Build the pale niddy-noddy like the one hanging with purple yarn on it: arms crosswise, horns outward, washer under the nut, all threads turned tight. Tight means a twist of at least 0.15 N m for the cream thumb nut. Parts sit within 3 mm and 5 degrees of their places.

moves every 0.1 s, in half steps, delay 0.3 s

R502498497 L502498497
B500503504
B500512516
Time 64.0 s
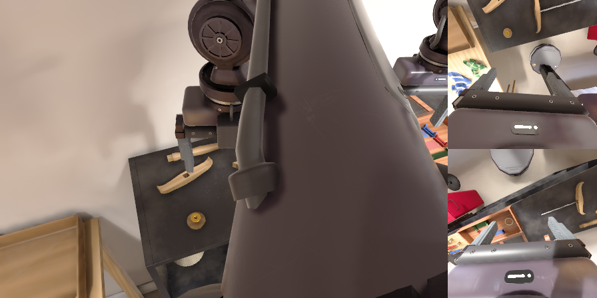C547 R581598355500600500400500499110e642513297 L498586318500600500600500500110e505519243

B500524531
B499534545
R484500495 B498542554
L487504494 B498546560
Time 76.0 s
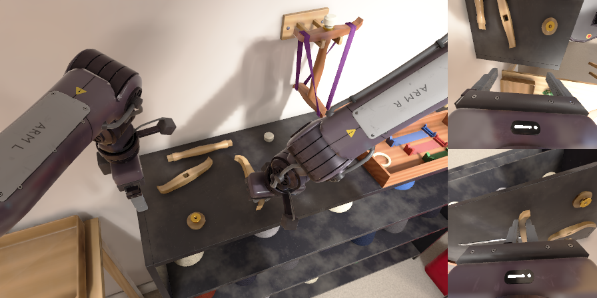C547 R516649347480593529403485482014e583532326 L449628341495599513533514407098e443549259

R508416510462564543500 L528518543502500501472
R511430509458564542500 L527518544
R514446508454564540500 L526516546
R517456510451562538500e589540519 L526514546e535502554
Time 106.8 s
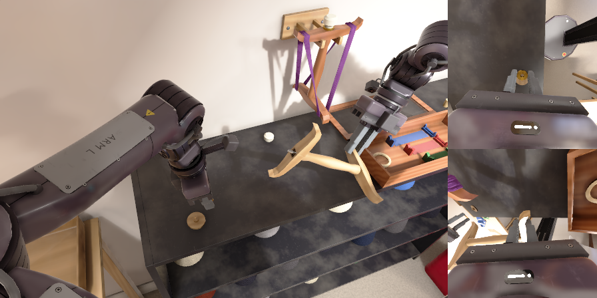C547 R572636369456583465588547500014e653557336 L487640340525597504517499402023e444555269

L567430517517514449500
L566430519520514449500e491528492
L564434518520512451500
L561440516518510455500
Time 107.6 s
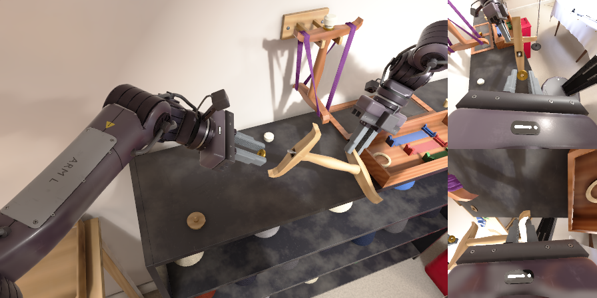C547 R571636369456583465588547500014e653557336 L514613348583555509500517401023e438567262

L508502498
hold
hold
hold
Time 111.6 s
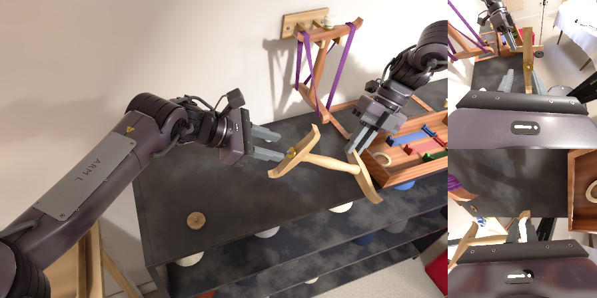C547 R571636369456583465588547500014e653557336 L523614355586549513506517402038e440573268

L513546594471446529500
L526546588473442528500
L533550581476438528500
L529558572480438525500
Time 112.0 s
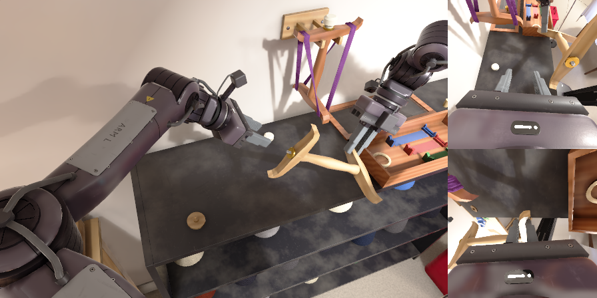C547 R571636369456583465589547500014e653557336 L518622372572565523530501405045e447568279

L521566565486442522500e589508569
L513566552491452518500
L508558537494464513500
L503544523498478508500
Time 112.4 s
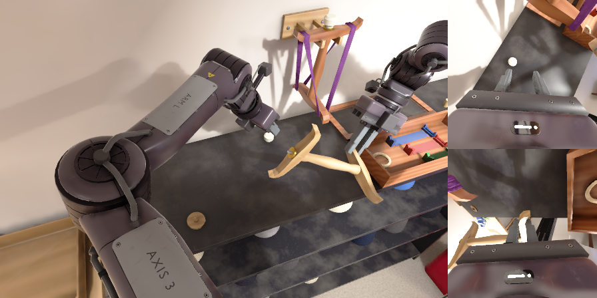C547 R572636369456583465588547500014e653557336 L524636393540584537573495432045e463568296

L501526510501490503500
L502512501
hold
L499500497
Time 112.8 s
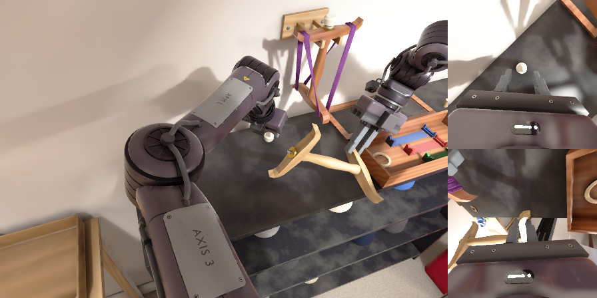C547 R572636369456583465588547500014e653557336 L526647401523588540587500450045e477571305

hold
hold
L501504498
L500510500
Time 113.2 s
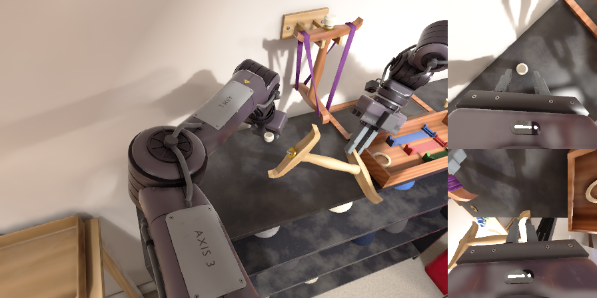C547 R572636369456583465588547500014e653557336 L526649401523588541587500451045e478572306

L501518503
L504526505
L506528506
L505522508
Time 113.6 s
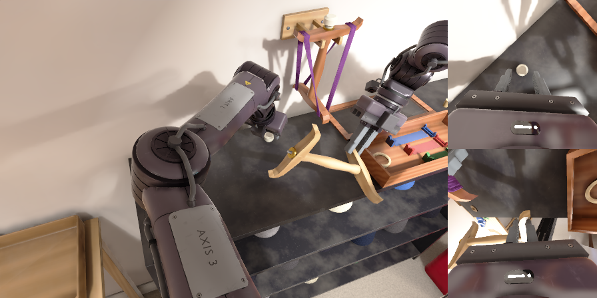C547 R572636369456583465588547500014e653557336 L526650402523588541587500451045e478573306

L504516505
L502510501
hold
hold
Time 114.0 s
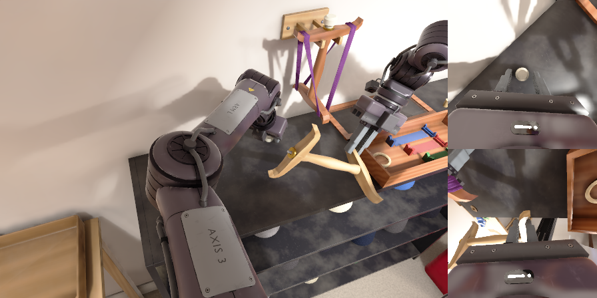C547 R572636369456583465588547500014e653557336 L527656404523588541587500450045e482577308

L498498496500500500460
L498498496500500500460
L500498496500500500460
hold
hold
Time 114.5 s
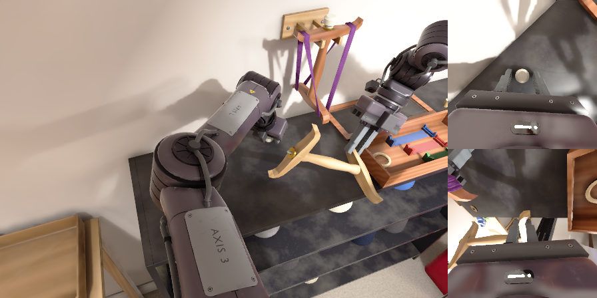C547 R572636369456583465588547500014e653557336 L528657405523588541587500451045e483578308

hold
hold
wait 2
L498498496500500500463
hold
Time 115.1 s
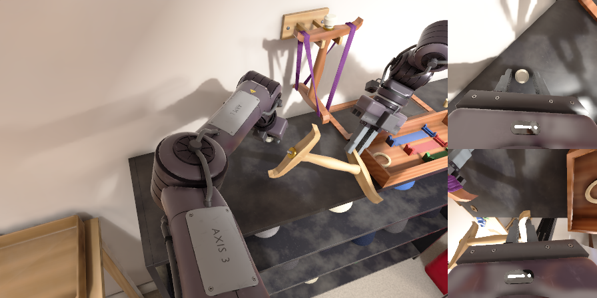C547 R572636369456583465588547500014e653557336 L528657405523588541587500451045e484578308

hold
hold
hold
hold
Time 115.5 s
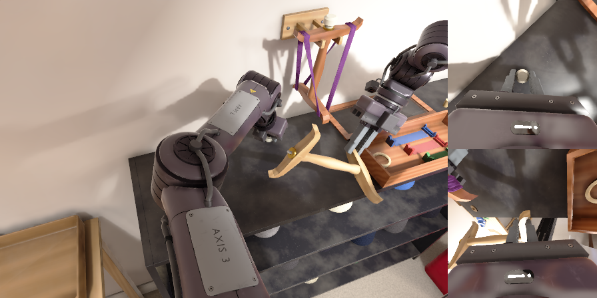C547 R572636369456583465588547500014e653557336 L528657405523588541587500451028e484578308

hold
hold
L499498495
L497498493
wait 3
L499492495
L498484492
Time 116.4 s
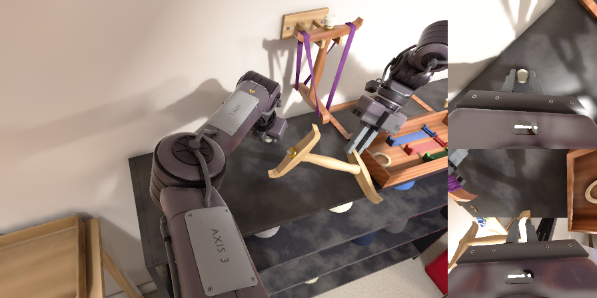C547 R572636369456583465588547500014e653557336 L527657405523588541587500451028e483578308

L496474488501500498500
L494464480501498494500
L490454463502492485500e443486475
L487444448502488473500e418492457
L487438433503484464500e399506439
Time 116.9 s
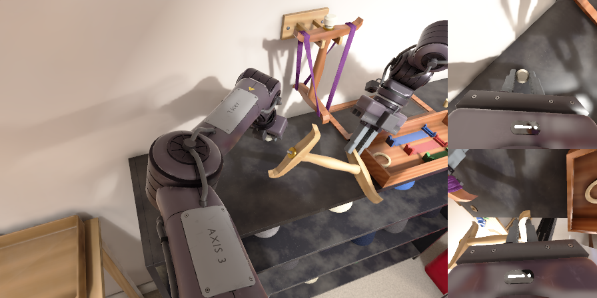C547 R572636369456583465588547500014e653557336 L527654404524588541587500450028e481576307

L485436421504482455500e395522419
L485434418502482450500e401526409
L486434416501482449500
L487434414498484450500
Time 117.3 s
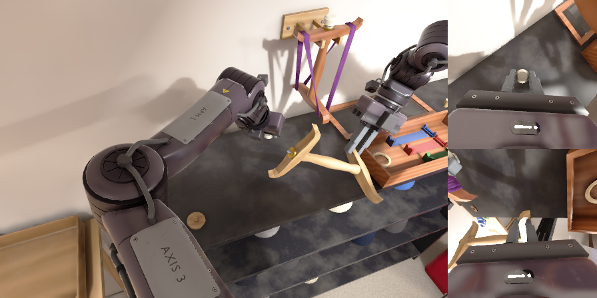C547 R572636369456583465588547500014e653557336 L525643394535582545590485458028e463575297

L487432414496486446500
L485432413494488445500
L484434415495492447500
L488440420492494451500
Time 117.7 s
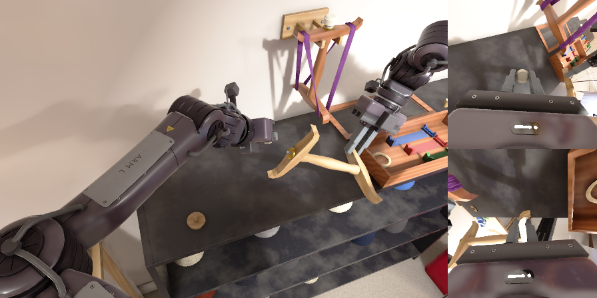C547 R571636369456583465588547500014e653558336 L522630378553567552585457469028e443581275

L493448430492496455500
L503462448495498466500
L511478467496498476500e497496470
L512492484e500498493
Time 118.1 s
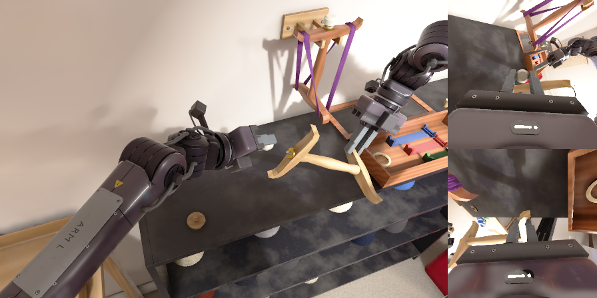C547 R571635369456583465588547500014e653558336 L518614358572542555560423480028e435585250

L510500495500500496500e501504503
L508504498
hold
hold
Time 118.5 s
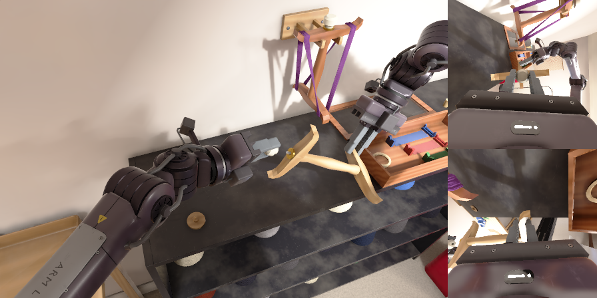C547 R571635369456583465588547500014e653557337 L519609350578530555546413484028e434585241

hold
hold
hold
L503498499
hold
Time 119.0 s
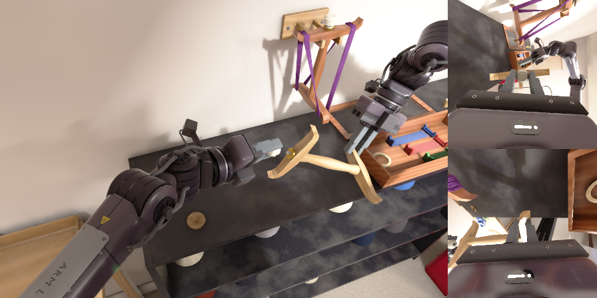C547 R571636369456583465588547500014e653557336 L520610350578529555545412483028e434586241

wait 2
L501500498
L503502499
L505504499
L507504500
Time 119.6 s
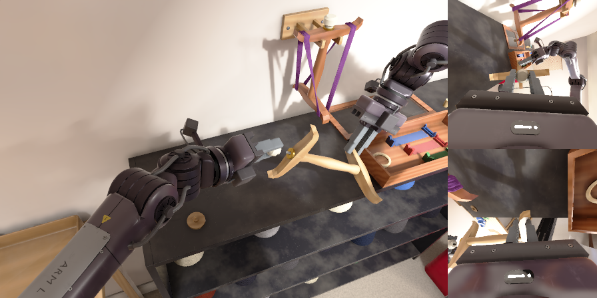C547 R571636369456583465588547500014e653557336 L520610350578529555545412483028e434586242

L509504501
L509504501
L507504500
L507504500
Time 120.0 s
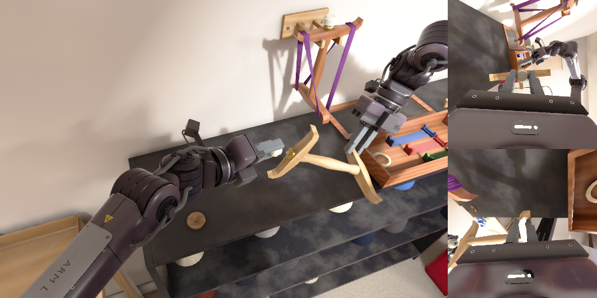C547 R571636369456583465588547500014e653557336 L521610351578529555545412483028e434586243

L507504500
L509502501
L509502501
L508502498
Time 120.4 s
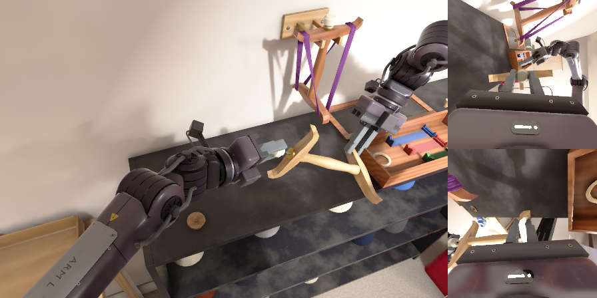C547 R571636369456583465588547500014e653557336 L523612351578529555545412483028e434587244

L508504498
L508502498
L508502498
hold
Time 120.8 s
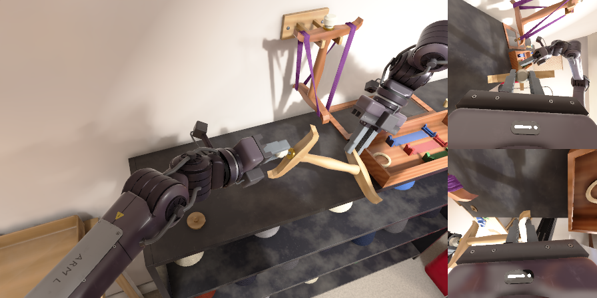C547 R571636369456583465588547500014e653557336 L525613352578529555545412483028e434588245

hold
hold
L499498497500500500512
hold
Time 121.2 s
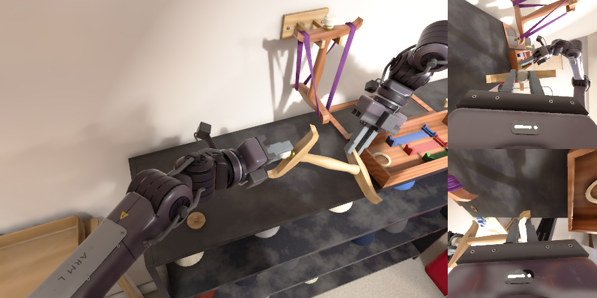C547 R571636369456583465588547500014e653557336 L526613352578529555545412483028e435588246

hold
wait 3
L502498497498502499500
L502498497497506501500
L502500497493514503500
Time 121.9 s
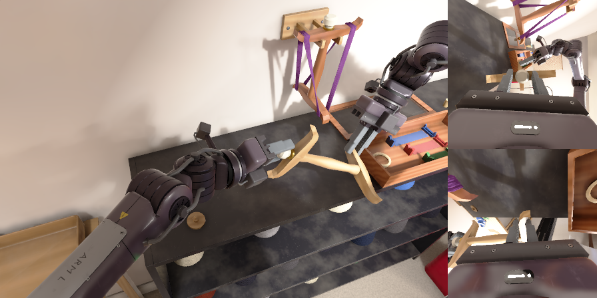C547 R571636369456583465588547500014e653557336 L526613352578529555545412483040e435588246

L503500495488524504500
L502500497485530505500
L502500497485532505500
L503500495485530505500
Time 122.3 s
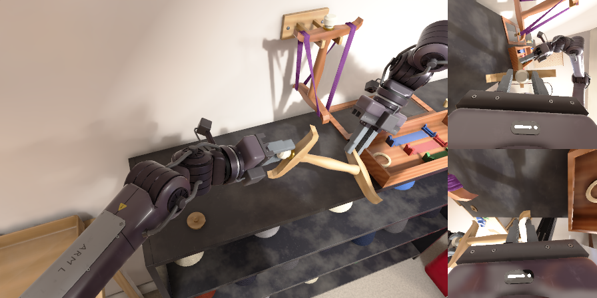C547 R571636369456583465588547500014e653557336 L526614352582532547544412484040e435588248

L502498492487530506500
L501498494487526506500
L500498496491518504500
L500498496496510502500
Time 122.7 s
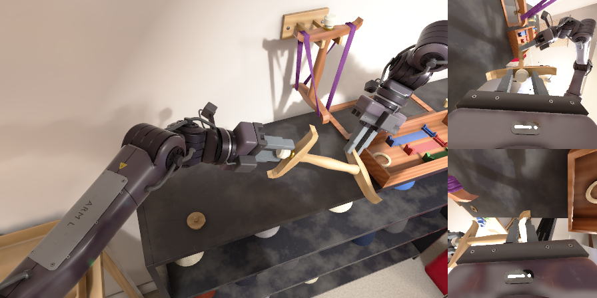C547 R571636369456583465589547500014e653557336 L527614352588539526544412483040e437585259

L500498496499504502500
L500498496
hold
hold
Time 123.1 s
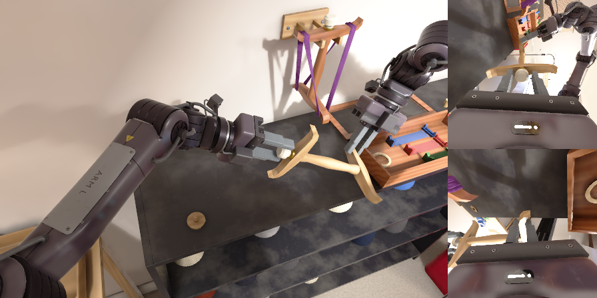C547 R572636369456583465588547500014e653557336 L527614351590543510544412483040e440582267

L499500497500500500460
hold
hold
hold
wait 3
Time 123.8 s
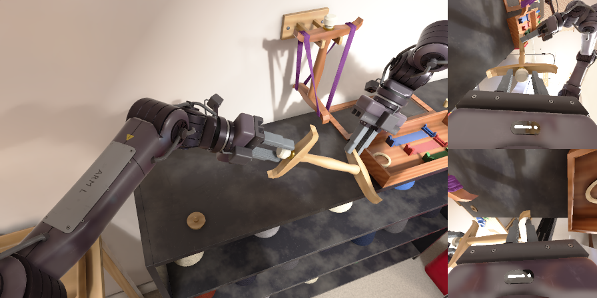C547 R571636369456583465588547500014e653557336 L527614351590543510544412483040e440582268

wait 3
L502498497539518505500e500484504
L502498497579538509500
L502498497594544511500
L501498498590542510500
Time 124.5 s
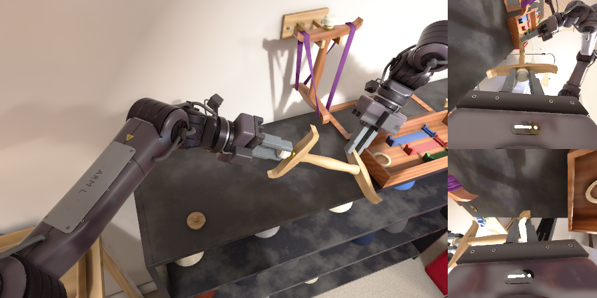C547 R571636369456583465588547500014e653557336 L527614351590543510544412483028e440582268

L499498497568532508500
L499498497545520507500e501484503
L502500497535516505500
L501498498533514504500
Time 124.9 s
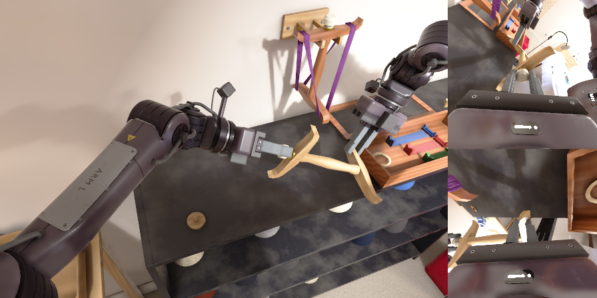C547 R572636369456583465588547500014e653557336 L527614351590543510536440429028e440577267

L501498498531514503500
L499498497535516505500
L499500497559526508500
L502500497581538510500
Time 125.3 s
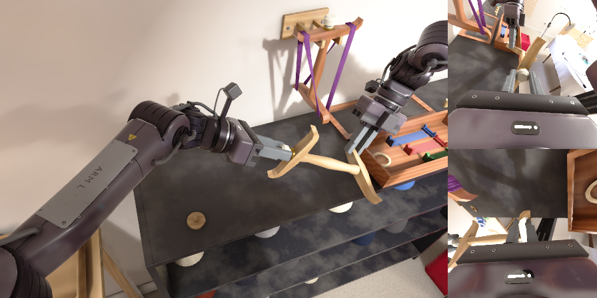C547 R572636369456583465588547500014e653557336 L527614351590543510523473407028e439575267

L502498497593544510500e504474505
L502498497591542511500
L501498498568532508500
L501498498545520504500
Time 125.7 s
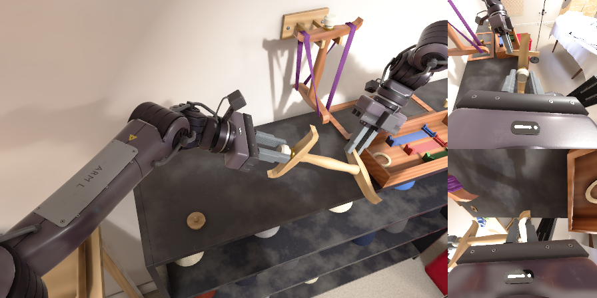C547 R571636369456583465588547500014e653557336 L527614351590543510503516401028e440573267

L501500498534516502500
L499498497531514503500
R498496496499500502500 L502498497531514503500
L502500497531514503500
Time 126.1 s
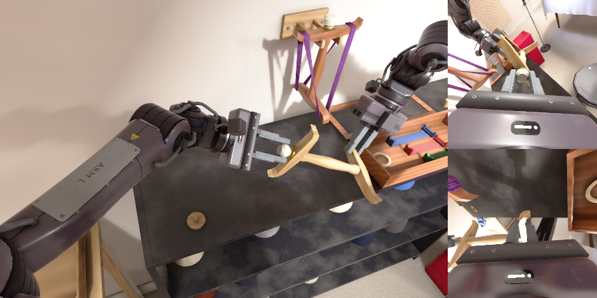C547 R572636369456583465588547500014e653558336 L527614351590543509478562425028e440568267

R500498496 L502498497531514503500
L502498497533514504500
L502498497533514504500
L501500498531514503500
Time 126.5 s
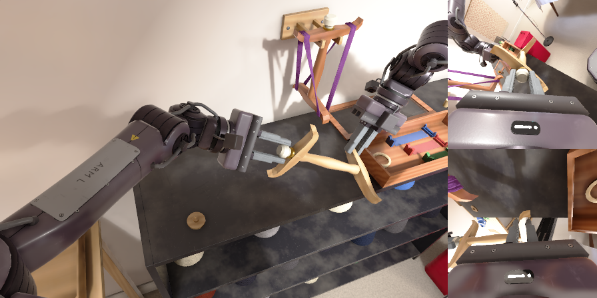C547 R571636369456583465588547500014e653558336 L527614351590543509469577445028e440567267

L501500498531514503500
L501498498531514503500e506488509
L501498498530514504500
L502498497530514504500
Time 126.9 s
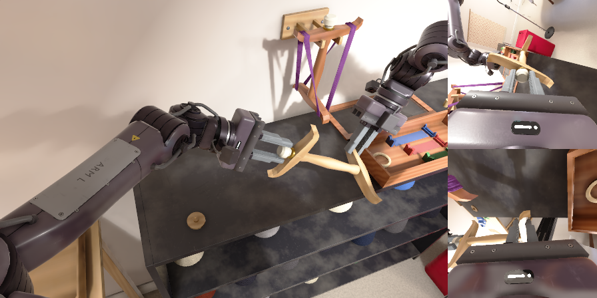C547 R572636369456583465588547500014e653558336 L527614351590543510462587469028e440566267

L502500497531514503500
L502498497533516504500
L501498498531516503500
L501500498536516503500
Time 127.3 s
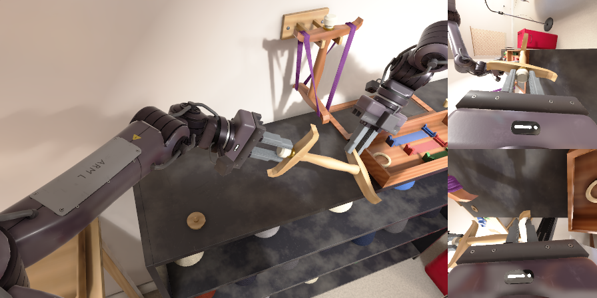C547 R572636369456583465588547500014e653558336 L527614351590543510457590495028e441563267

L502500497557526507500
L502498497581538510500
L502498497593544510500
L501498498591542511500
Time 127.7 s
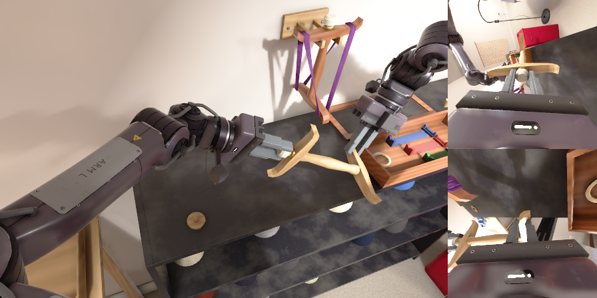C547 R572636369456583465588547500014e653558336 L527614351590543510456587523028e441562267

L501500498569532509500
L501500498544520505500
L499500497533516504500e500508504
L499500497533514504500
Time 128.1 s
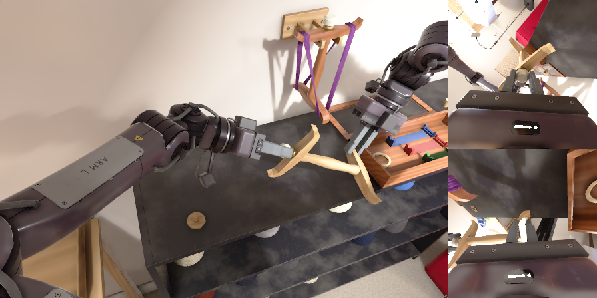C547 R572636369456583465588547500014e653557336 L527614351590543510468548581028e443558268

L500500496531514503500
L502498497536516503500
L501498498559526508500e501504505
L501498498583538511500e500508504
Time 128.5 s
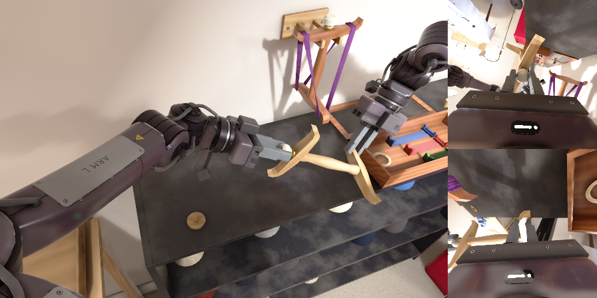C547 R572636369456583465588547500014e653558336 L527614351590543510480521596028e443558268

L501500498593544510500
L501498498588542509510
L501498498561528507500
L502498497531512503500
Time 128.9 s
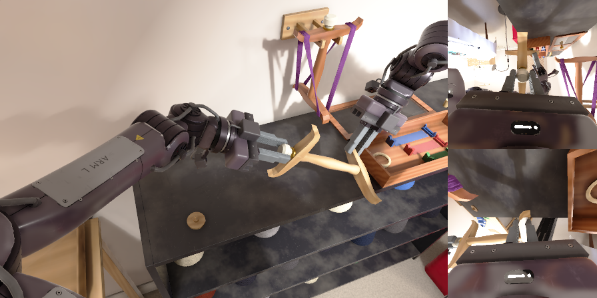C547 R572636369456583465588547500014e653558336 L527614351590543510500477597028e443557268

L502498497512504500500
hold
hold
hold
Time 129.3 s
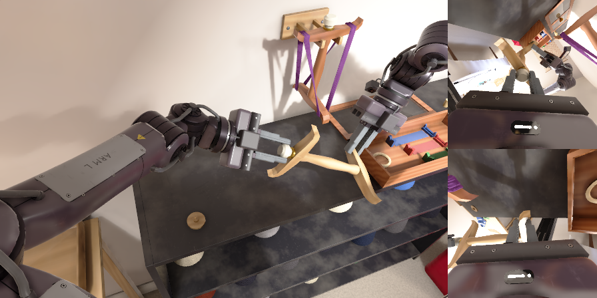C547 R572636369456583465588547500014e653557336 L527614351590543509522438575028e444555268

hold
hold
L500500496460480497500
L500500496419462490500
L499498497406456489500
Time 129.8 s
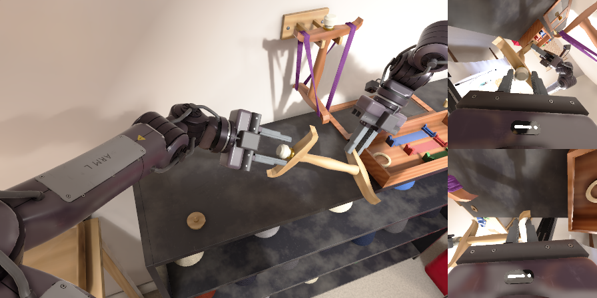C547 R571636369456583465588547500014e653558336 L527614351590543510522436573038e444555268

L498498499406456489500
L499498497406456489500
L500498496407454490500
L500498496407454490500
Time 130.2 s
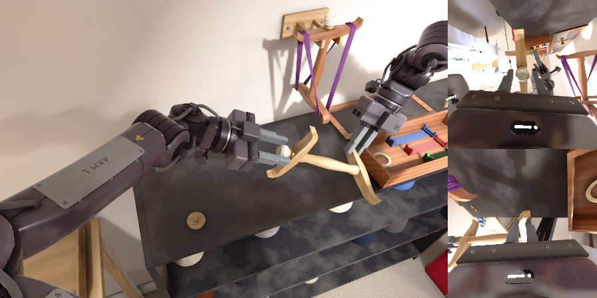C547 R571636369456583465588547500014e653558336 L527614351590543510496487599038e442559268

L500498496406456489500
L499498497406456489500
L499498497406454489500
L501500498406454489500
